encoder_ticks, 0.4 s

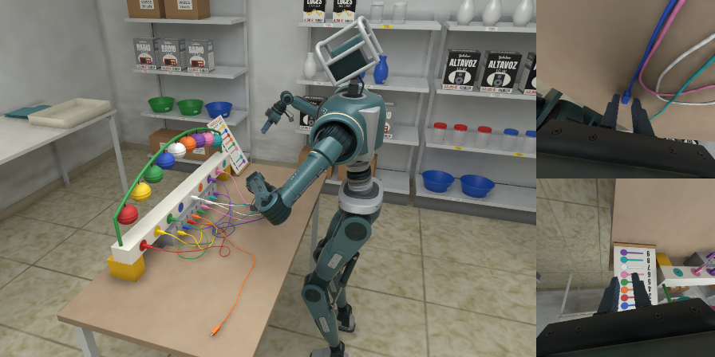R joints 20 51 -4 111 60 -84 0, 500 -343 203, 52 21 -83, -38 93 0, 22. L joints 38 45 -71 110 85 -71 -74, 285 92 21, -35 -45 -82, 79 -61 0, 22. Torso joints 462. Base. Camera -105 1431 890, 28 -84 -46, -95 -31 -1
2277,2633,1997,3311,2729,1091,2043,22,2485,2565,1243,3298,3010,1235,1201,22,462,0,0,2048

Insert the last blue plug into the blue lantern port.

2277,2633,1997,3311,2729,1092,2043,22,2483,2563,1242,3292,3008,1237,1198,0,462,0,0,2048
